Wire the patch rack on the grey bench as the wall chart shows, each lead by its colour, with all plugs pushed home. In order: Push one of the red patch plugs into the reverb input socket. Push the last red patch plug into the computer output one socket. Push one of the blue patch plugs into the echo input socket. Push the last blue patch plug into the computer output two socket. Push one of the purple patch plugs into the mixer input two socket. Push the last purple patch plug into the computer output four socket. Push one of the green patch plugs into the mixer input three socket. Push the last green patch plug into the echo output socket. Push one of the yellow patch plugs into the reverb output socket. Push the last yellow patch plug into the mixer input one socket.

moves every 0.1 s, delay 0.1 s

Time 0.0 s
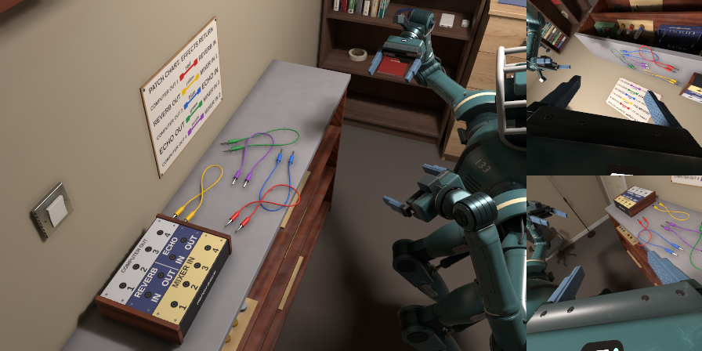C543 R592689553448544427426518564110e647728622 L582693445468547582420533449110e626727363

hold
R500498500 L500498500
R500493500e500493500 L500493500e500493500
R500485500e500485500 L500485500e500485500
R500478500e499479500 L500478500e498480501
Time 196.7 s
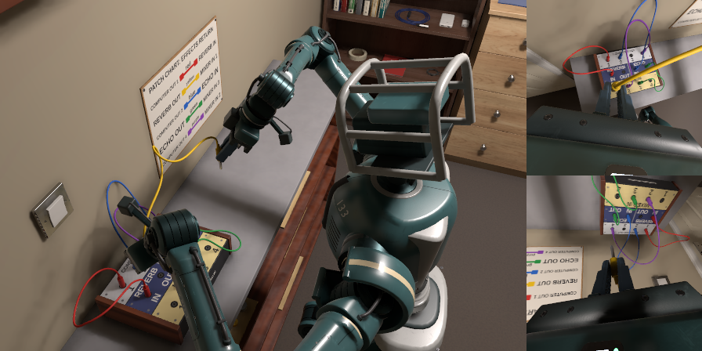C543 R474678451443582502497500400013e529648520 L445686387461582543573499568013e498675305

B503533541
B503531538
B502527533
B502521526
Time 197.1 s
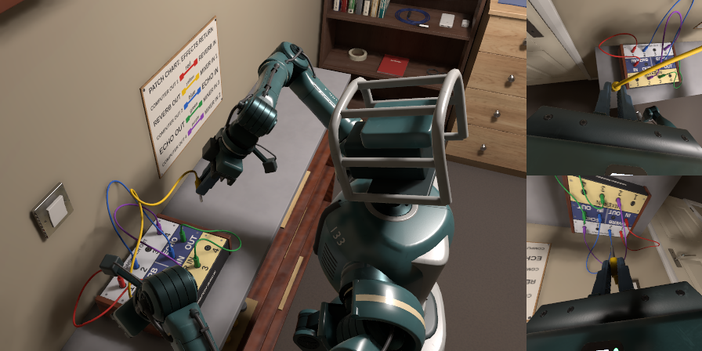C543 R465678425443582495509500400013e512648500 L444686358456582538564499577013e507675284

B502514518
B501507509
hold
hold
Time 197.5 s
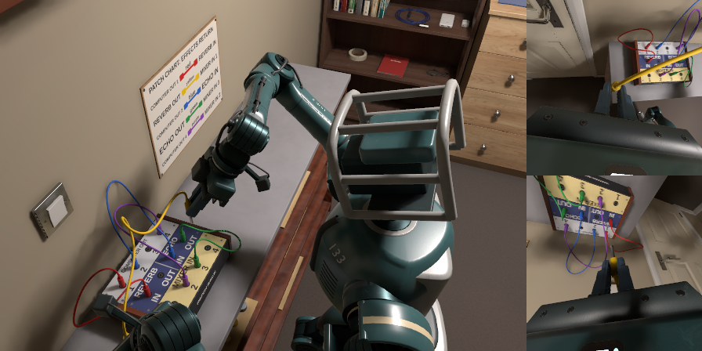C543 R462678412444582492515500401013e505648490 L445686344454581535560499580013e513675274

hold
hold
hold
hold
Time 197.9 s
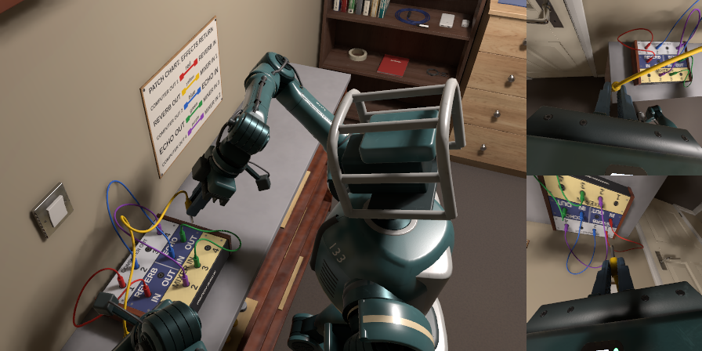C543 R463678413444582492515500401013e505648490 L445686345454582535560499580013e512675274

R486509506 L493511507
R471518512 L486522513
R458526518 L479532519
R454529520 L477536521
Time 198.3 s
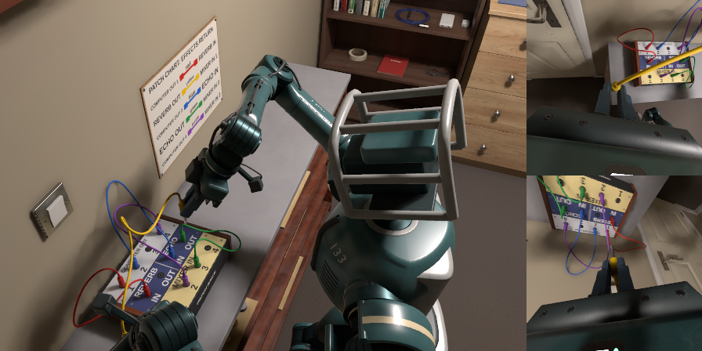C543 R457682415444582492515500401013e504652492 L442690347454582535560499580013e510675275

R455535519e492523508 L476537522499500500500
R457541518500501501500 L477536522
R464548516 L479532519
R474554512 L483527516
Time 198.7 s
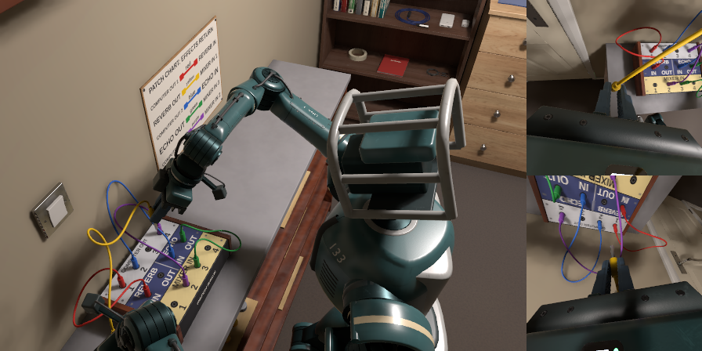C543 R438697423444582492514500401013e500662495 L432706357454582534560500580013e501677280

R485558506e494527505 L486521513e488502509
R495559502e495525503 L489517510e491500507
R502554498e495522501 L494509505
R506545496
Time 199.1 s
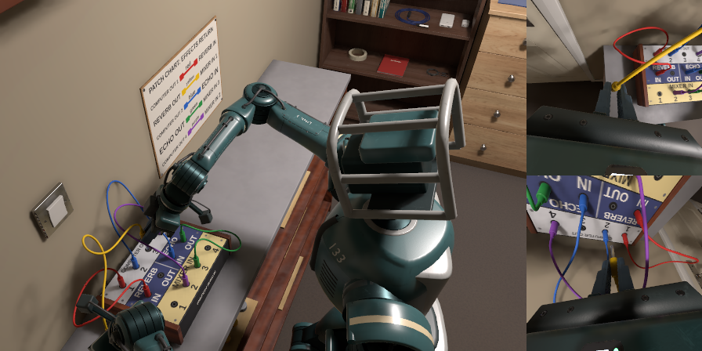C543 R430721427443582492514500401013e497674497 L426716363454582534560500580013e496679285

R511530492
R515517490
R511507493
R504502497
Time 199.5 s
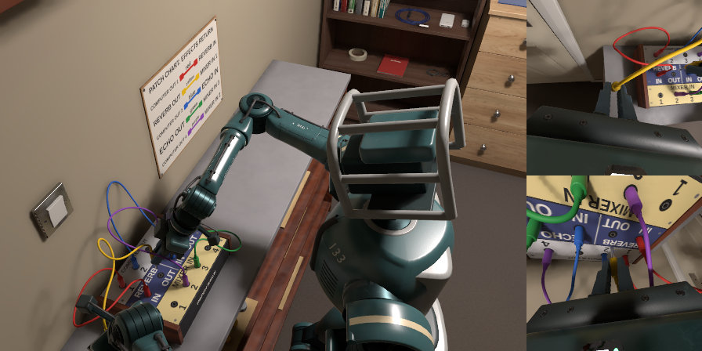C543 R434735424443582492514500401013e495680497 L426717363454582534560500580013e495679285

hold
hold
R500500500
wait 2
R500504500
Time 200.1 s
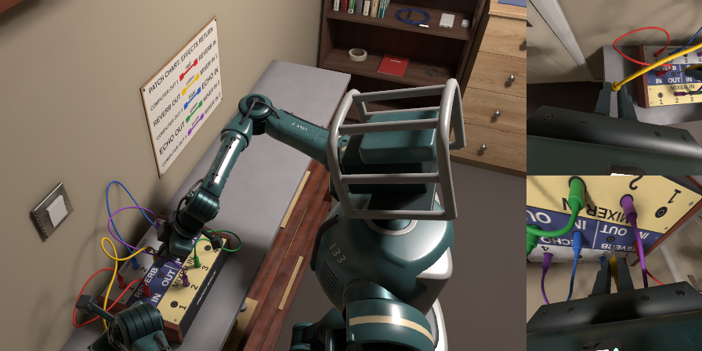C543 R435736423443582492514500401013e495681496 L426716363454582534560500580013e495679285

R501508500
R500508500
R500506500
R500506500
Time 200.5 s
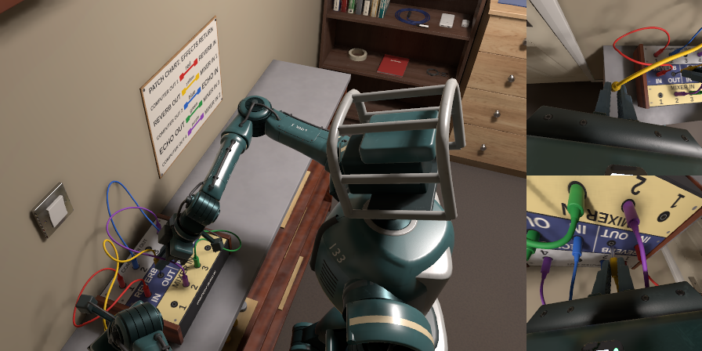C543 R435739423443582492514500401013e494682496 L426716363454582534560500580013e495679285

R500507500
R500507500
R500507500
R501505500
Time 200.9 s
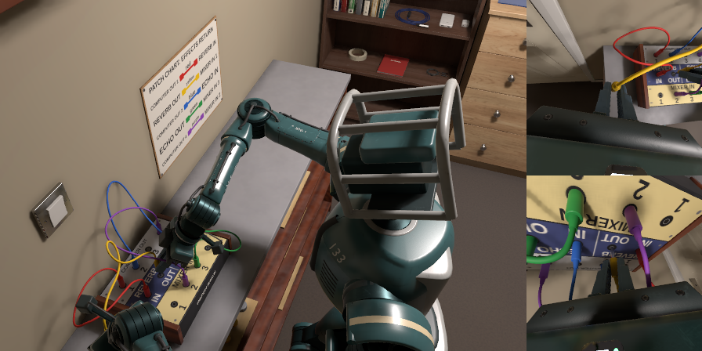C543 R435742423443582492514500401013e494684496 L426716363454582534560500580013e495679285

hold
hold
R501506500
R501512500
R501516500
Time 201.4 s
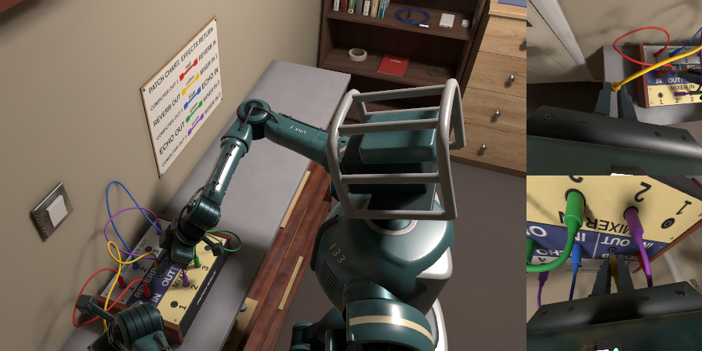C543 R435743423443581492514500401013e494685496 L426716363454582534560500580013e495679285

R501516500
R501517500
R501519500e499504499
R501514500e499502499
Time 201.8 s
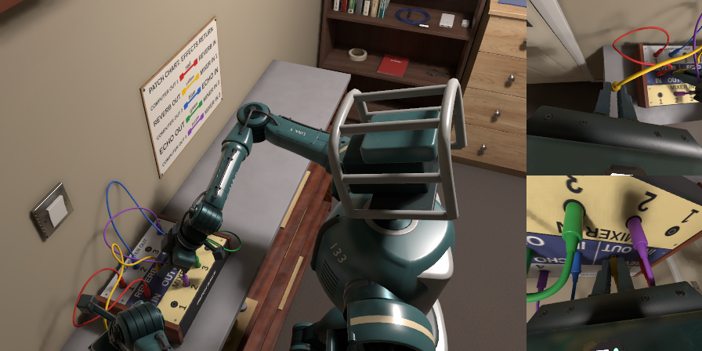C543 R435747423442581492514500401013e494687496 L426716363454582534560500580013e495679285

hold
hold
hold
R501507500
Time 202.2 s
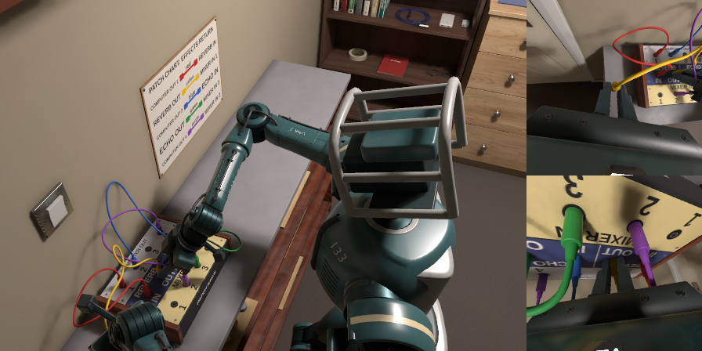C543 R435748423441581492514500401013e494687496 L426716363454582534560500580013e495678285

R501504500
R501501500
R501498500
hold
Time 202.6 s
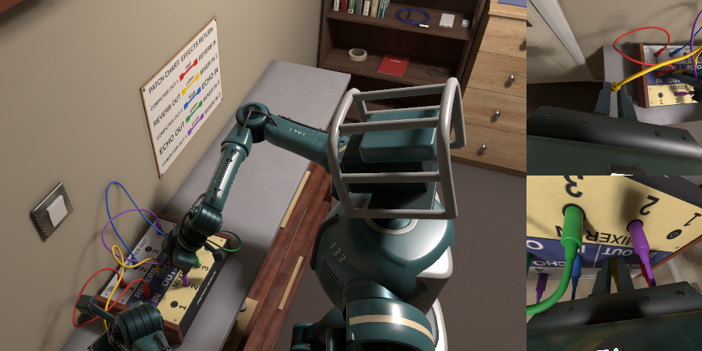C543 R435748423442581492514500401013e494687496 L426717363454582534560500580013e495678285

hold
R501498500500500499519
hold
hold
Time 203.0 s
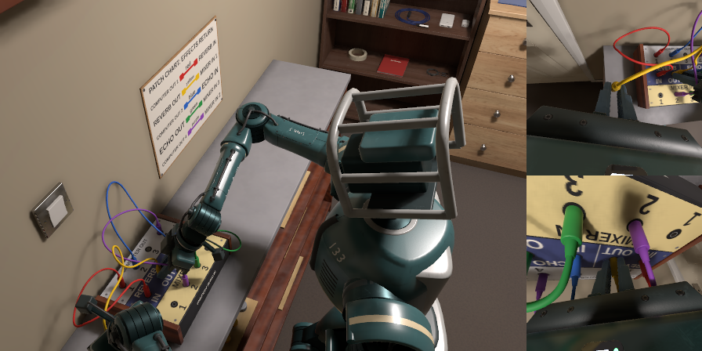C543 R435747423443582492514500401017e494687496 L426716363454582534560500580013e495678285

hold
R501498500
R508487501
R517475503 L502500502
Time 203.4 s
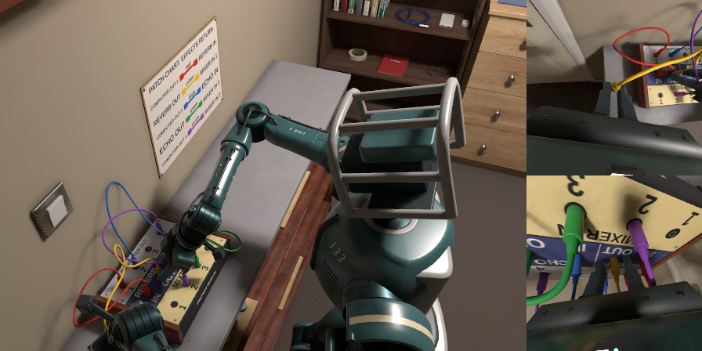C543 R435747423443582492514500401032e494686496 L426716363454582534560500580013e495678285

R524465504 L511499513
R528459505e513476514 L522498527
R528457510500500500500e516475514 L531498538
R525458515e520477518 L537498545500501500500
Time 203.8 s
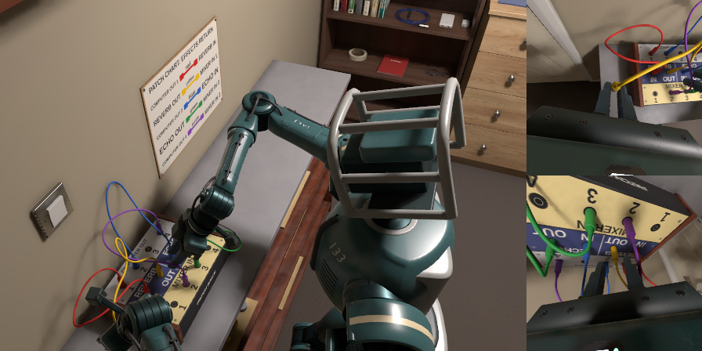C543 R445733425443582492514500401032e498679500 L430716369454582534559500580013e494678286

R518465520 L539499549
R511473523 L537503550
R507480523 L528516547
R505485519 L516528543e476501536
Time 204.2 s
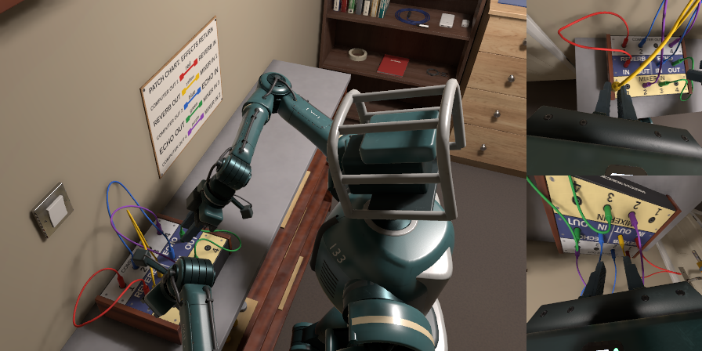C543 R453718432443582492514500401032e507672509 L446716388454582534560501580013e486673297

R502491510 L502536530e481510528
L492538516e488515516
L491535506e493518507
L495527502
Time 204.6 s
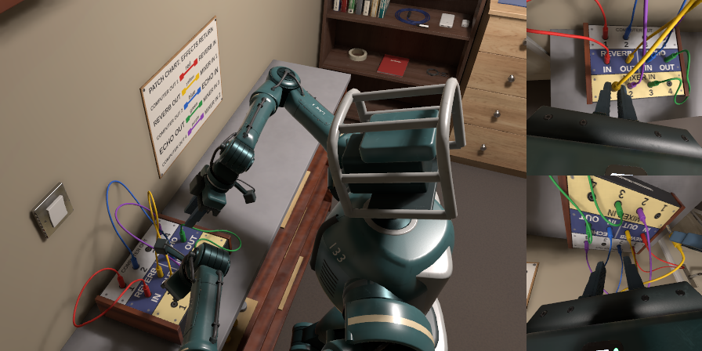C543 R454713438443582492514500401032e511671513 L449730402454582534560500580013e478677309

L499515501
hold
hold
L500500499
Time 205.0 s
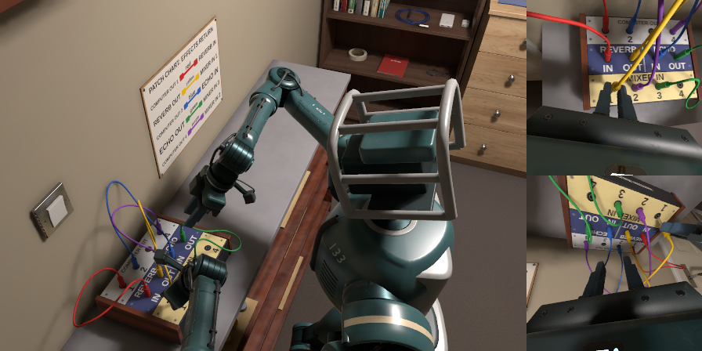C543 R454713437443582492514500401032e511671513 L448737403454582534560500580013e477681310

hold
hold
hold
hold
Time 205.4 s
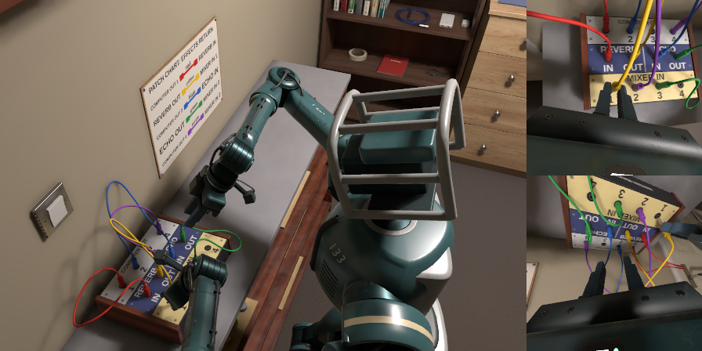C543 R454713437443582492514500401032e511671513 L448738402454582534560500580013e477681310

hold
L499503499
L497506498
L497507498
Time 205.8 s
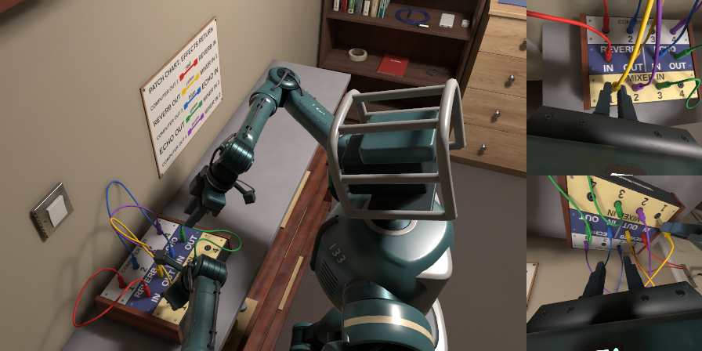C543 R454713437443582492514500401032e511671513 L447738402454582534560500580013e477681310

L499506499
R500500501 L500506500
L500506500
L500507500
